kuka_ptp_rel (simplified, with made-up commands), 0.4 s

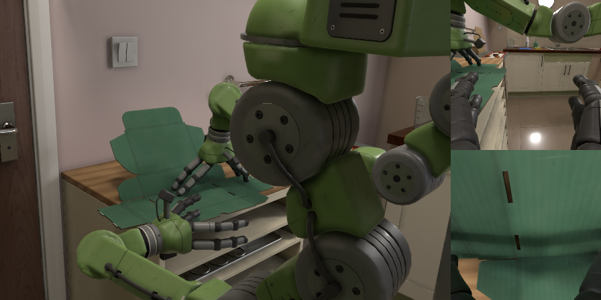R joints -11 31 36 47 43 -128 -35, 668 -95 868, 20 -2 -98, -1 100 -2, 126, tips 19 -101 127, 18 109 122, -18 101 129, -18 -102 129. L joints 18 -31 64 60 138 -130 49, 424 55 916, 9 -100 1, -100 -9 0, 126, tips 18 74 146, 18 -74 147, -18 -74 147, -18 74 146. Torso joints 618. Base. Camera -285 562 1327, 77 -57 -29, -58 -81 5

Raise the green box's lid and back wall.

R: PTP_REL {A1 -0.32, A2 -0.02, A3 -0.15, A4 0.13, A5 -0.83, A6 0.08, A7 -0.26}
R: SET_thumb({thumb_x -0.8, thumb_y 1.0, thumb_z 1.0})
R: SET_index({index_x 0.0, index_y -6.1, index_z 2.4})
R: SET_middle({middle_x 0.0, middle_y 1.1, middle_z -0.1})
L: PTP_REL {A1 -0.02, A2 0.07, A3 -0.03, A4 -0.06, A5 -0.02, A6 0.03, A7 -0.02}
